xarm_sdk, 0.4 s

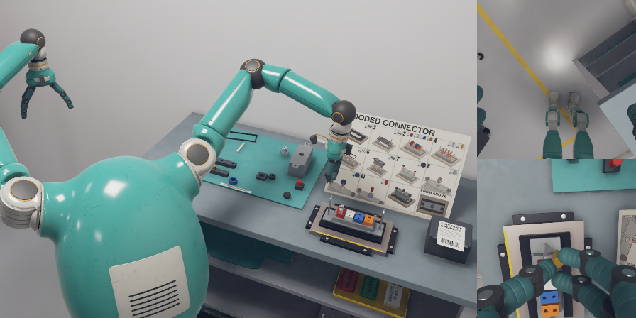R -55 -638 175, 8 -3 -100, 63 -78 7, 0, tips 0 -9 146, 12 10 146, -12 2 144. L 552 98 274, 0 0 -100, 0 -100 0, 126, tips 0 75 145, 12 -74 147, -12 -74 147. Base. Camera -999 208 1031, 73 -40 -55, -46 -89 4
right.set_servo_cartesian([-55.4, -637.5, 175.2, 175.7, -2.1, 39.1])
right.set_gripper_position(0)
right.move_thumb(0.0, -8.7, 145.5)
right.move_index(11.5, 9.9, 146.3)
right.move_middle(-11.5, 2.2, 144.1)
left.set_servo_cartesian([552.1, 98.4, 273.6, 179.9, -0.1, -0.1])
left.set_gripper_position(850)
left.move_thumb(0.0, 75.1, 145.4)
left.move_index(11.5, -74.1, 146.5)
left.move_middle(-11.5, -74.1, 146.5)
base.move(0.0, 0.0, 0.0)

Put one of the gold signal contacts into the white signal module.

right.set_servo_cartesian([-120.7, -667.6, 128.7, 175.0, -2.2, 39.1])
right.move_thumb(0.0, 2.7, 140.4)
right.move_index(11.5, -4.5, 139.8)
right.move_middle(-11.5, -2.1, 142.0)
left.set_servo_cartesian([552.3, 98.1, 273.5, 180.0, -0.1, -0.1])
